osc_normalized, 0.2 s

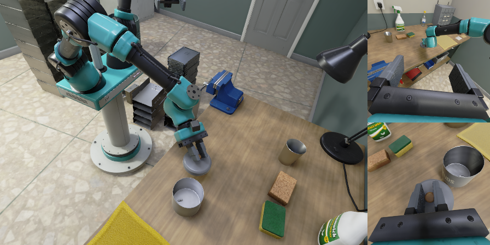R 788 -400 108, 70 -47 -54, -56 -83 0, 20. L 445 20 400, 61 -76 -22, -78 -63 3, 94. Camera 861 -779 665, -24 64 -73, 90 43 8

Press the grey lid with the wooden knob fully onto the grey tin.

[0.022, -0.124, 0.205, 0.000, 0.000, 0.000, 0.97, 0.000, 0.000, 0.000, 0.000, 0.000, 0.000, -1.00]
